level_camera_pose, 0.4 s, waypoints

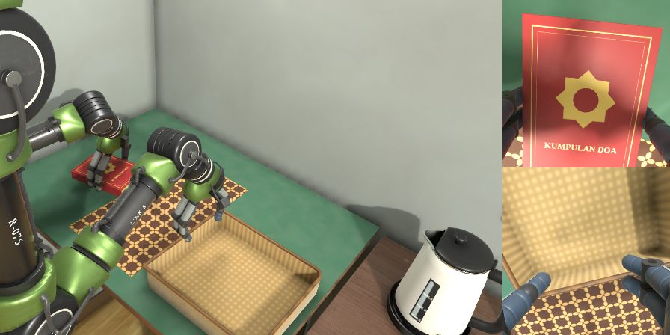R -39 687 711, 0 100 0, -74 0 -67, 72, tips 0 -45 146, 12 44 147, -12 44 147. L -296 744 940, -13 99 6, 39 0 92, 104, tips 0 59 146, 12 -62 147, -12 -62 146. Base. Camera 806, 6 59 80, 99 -10 0
R490672428500600500426500433072t500500500i500500500m500500500 L426686485487599506539500592104t500500500i500500500m500500500 B500500500

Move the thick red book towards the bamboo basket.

R490672428500600500426499433073t500499500 L455686476489599508556500583089t500476501i500522502m500522502
